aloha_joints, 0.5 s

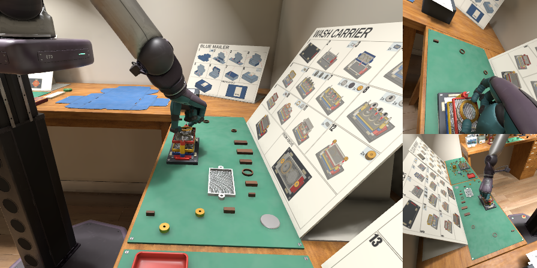R joints 39 63 35 101 18 20 -106, 509 26 938, 0 0 -100, 39 92 0, 21, tips 17 22 106, 17 71 108, 6 45 64, -10 42 58, -22 41 52. Torso joints 856. Base. Camera 690 -547 1186, -21 89 -39, 97 24 3
[0.682, 1.107, 0.614, 1.771, 0.313, 0.347, -1.845, 0.22, 0.017, 0.022, 0.106, 0.017, 0.071, 0.108, 0.006, 0.045, 0.064, -0.010, 0.042, 0.058, -0.022, 0.041, 0.052, 0.856, 0.000, 0.000, 0.000]

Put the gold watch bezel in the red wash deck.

[0.684, 1.120, 0.613, 1.770, 0.309, 0.340, -1.852, 0.06, 0.017, 0.026, 0.105, 0.018, 0.068, 0.107, 0.006, 0.045, 0.065, -0.010, 0.042, 0.057, -0.021, 0.041, 0.052, 0.856, 0.000, 0.000, 0.000]
